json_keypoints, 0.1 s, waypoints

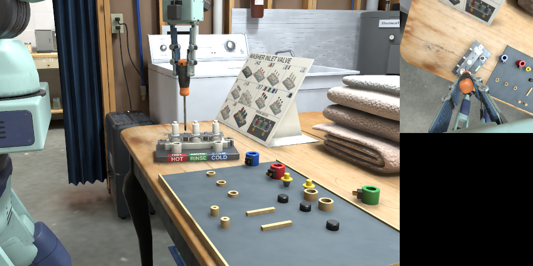R 443 305 1010, 0 0 -100, 67 -74 0, 32. Camera 160 -765 1112, 28 93 -25, 96 -29 0
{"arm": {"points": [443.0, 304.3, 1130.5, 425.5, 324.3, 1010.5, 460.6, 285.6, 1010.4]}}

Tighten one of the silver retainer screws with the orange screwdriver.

{"arm": {"points": [442.8, 304.3, 1116.5, 437.5, 313.3, 996.5, 448.7, 296.5, 996.4]}}
